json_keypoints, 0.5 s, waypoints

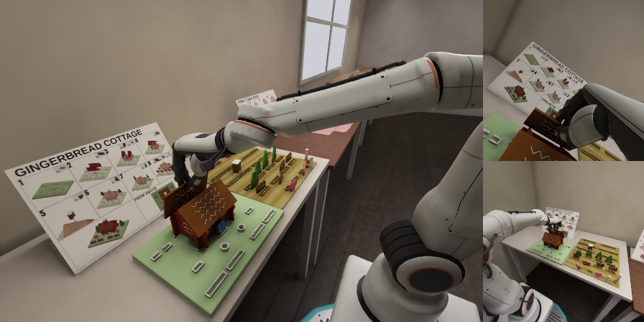R 607 130 154, 37 -1 -93, 93 -3 37, 2, tips 21 55 177, 34 77 179, 9 79 178, -15 61 79, -31 60 72. Base. Camera 177 470 482, 51 -73 -46, -83 -56 -5
{"arm": {"points": [563.4, 130.5, 265.9, 597.1, 130.0, 150.3, 617.4, 129.3, 158.2], "thumb": [21.3, 55.0, 177.1], "index": [34.0, 77.4, 178.6], "middle": [8.6, 78.7, 178.3], "ring": [-14.7, 60.9, 79.0], "little": [-31.4, 59.7, 72.0]}, "base": [0.0, 0.0, 0.000]}

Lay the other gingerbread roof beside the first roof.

{"arm": {"points": [562.9, 130.2, 264.1, 597.4, 129.7, 148.7, 616.0, 129.1, 156.1], "thumb": [22.4, 64.3, 173.8], "index": [32.9, 72.4, 176.9], "middle": [8.3, 74.8, 176.6], "ring": [-15.1, 61.4, 78.6], "little": [-30.7, 59.6, 71.9]}}
